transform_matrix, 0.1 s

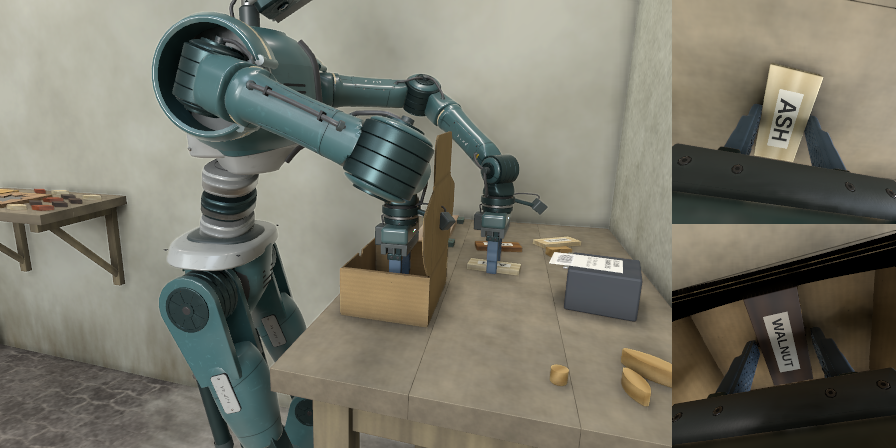R 321 -54 26, 1 0 -100, -17 -99 0, 61. L 515 144 12, 1 0 -100, -25 -97 0, 50. Base. Camera 359 -900 346, -18 96 -23, 98 18 -1
right matrix: 0.986 -0.166 0.008 0.321 -0.166 -0.986 -0.002 -0.054 0.008 0.001 -1.000 0.026; gripper: 0.061
left matrix: 0.968 -0.252 0.008 0.515 -0.252 -0.968 -0.002 0.144 0.009 0.000 -1.000 0.012; gripper: 0.050
base: 0.000 0.000 0.000

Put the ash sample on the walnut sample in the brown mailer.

right matrix: 0.986 -0.167 0.009 0.321 -0.167 -0.986 -0.002 -0.054 0.009 0.000 -1.000 0.026
left matrix: 0.967 -0.253 0.009 0.515 -0.253 -0.967 -0.002 0.145 0.009 -0.001 -1.000 0.010; gripper: 0.038
